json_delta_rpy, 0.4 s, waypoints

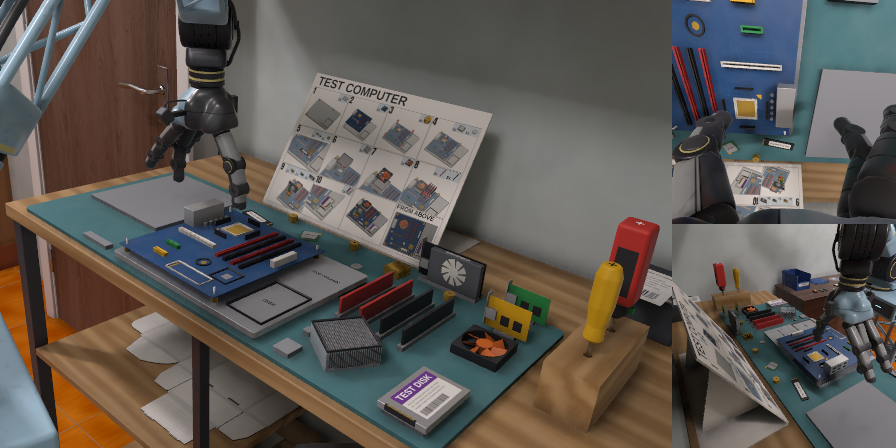R 570 413 108, 0 1 -100, -23 97 1, 143, tips 0 -84 176, 30 125 157, 0 82 179, -30 125 157. Base. Camera 79 -598 514, 57 72 -39, 80 -59 8

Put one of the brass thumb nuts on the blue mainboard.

{"arm": {"position": {"x": 74.3, "y": -10.2, "z": -25.7}, "rotation": {"roll": 1.1, "pitch": 0.2, "yaw": 8.1}, "grip": 0.76, "thumb": {"thumb_x": 0.0, "thumb_y": 12.4, "thumb_z": -0.5}, "index": {"index_x": 0.0, "index_y": 0.4, "index_z": -0.4}, "middle": {"middle_x": 0.0, "middle_y": -17.3, "middle_z": -0.7}, "ring": {"ring_x": 0.0, "ring_y": 0.0, "ring_z": 0.7}}, "base": {"forward": -0.2, "left": 0.0, "turn_left": 0.0}}
